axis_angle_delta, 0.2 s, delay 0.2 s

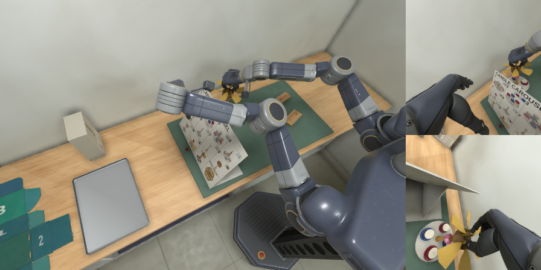R 672 -20 241, 17 -28 -95, 84 54 0, 8, tips 15 30 125, 15 63 125, 7 44 70, -10 41 64, -22 39 58. L 601 291 418, 2 -23 -97, -93 35 -10, 96, tips 15 12 123, 21 -106 124, 4 -106 125, -13 -107 122, -28 -104 102. Base. Camera 198 537 981, 39 -33 -86, -60 -80 4

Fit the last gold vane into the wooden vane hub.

right position: -0.7 -0.5 -0.1; rotation: 0.37 0.83 -0.41 0.1; gripper: 0.8; thumb: 0.0 0.0 0.0; index: 0.0 0.0 0.0; middle: 0.0 0.0 0.3; ring: 0.0 -0.1 0.1; little: 0.0 0.0 0.2
left position: 0.0 -0.1 0.0; rotation: 0.96 0.26 -0.14 0.1
